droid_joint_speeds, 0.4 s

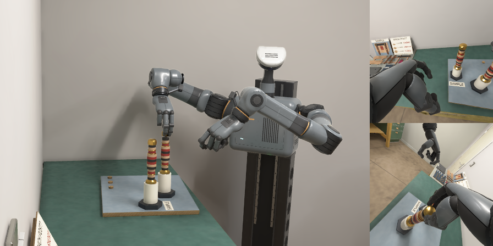R joints 94 104 -73 124 113 -60 5, 518 -257 272, -1 0 -100, 80 60 -1, 24, tips 17 25 123, 25 66 125, 6 66 124, -14 43 56. L joints 74 37 -39 87 79 -80 41, 634 -23 258, -28 -33 -90, -89 44 11, 25, tips 18 -18 108, 26 -74 109, 6 -44 75, -13 -40 66. Torso joints 616. Camera 2174 550 648, -90 -40 -18, -41 91 4

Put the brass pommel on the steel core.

[0.07, -0.19, -0.06, 0.39, -1.23, -0.72, 2.58, 0.90, 0.000, 0.000, 0.000, 0.000, 0.000, 0.000, 0.000, 0.000, 0.000, 0.000, 0.000, 0.000, 0.00, 0.00, 0.00, 0.00, 0.00, 0.00, 0.00, 0.74, 0.000, 0.000, 0.000, 0.000, 0.000, 0.000, 0.000, 0.000, 0.000, 0.000, 0.000, 0.000, -0.001]
